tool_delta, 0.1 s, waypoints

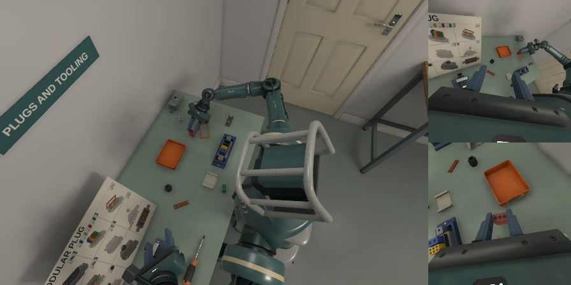R -101 997 660, -43 71 -56, -80 0 60, 29. L -142 679 83, -27 58 77, 80 -31 51, 55. Base. Camera 1096, 1 86 51, 100 -2 0

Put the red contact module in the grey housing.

R492429474510499491471 L500500500 B500500500
